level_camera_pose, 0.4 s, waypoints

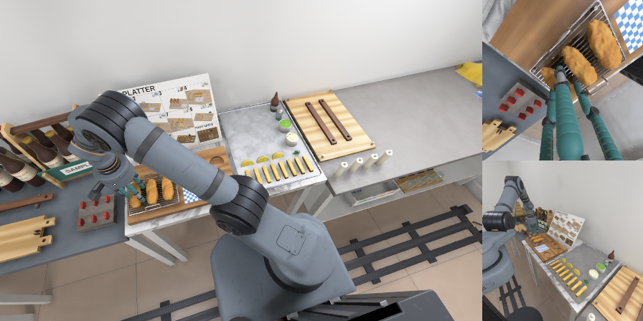R -388 741 338, 1 100 0, 96 -1 28, 49. Base. Camera 803, 0 84 55, 100 0 0
R403685335501600500596499528049 B500500500

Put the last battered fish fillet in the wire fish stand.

R403687335501600500596499527045
